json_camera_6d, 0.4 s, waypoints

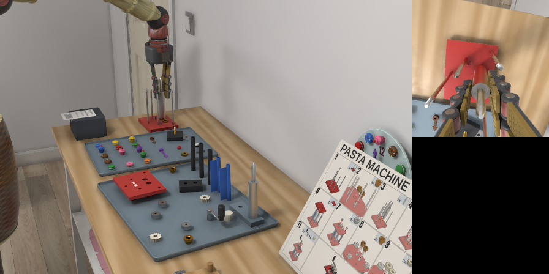R -165 -162 2100, 2 93 37, 82 -23 52, 23. Base. Camera 745, -1 -93 -37
{"arm": {"position": [-0.165, -0.162, 2.100], "rotation": [-0.568, -0.298, 0.767, 0.823, -0.225, 0.522], "gripper": 0.023}, "base": [0.000, 0.000, 0.000]}

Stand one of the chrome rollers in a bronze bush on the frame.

{"arm": {"position": [-0.165, -0.157, 2.102], "rotation": [-0.568, -0.299, 0.767, 0.823, -0.226, 0.522], "gripper": 0.018}, "base": [0.000, 0.000, 0.000]}
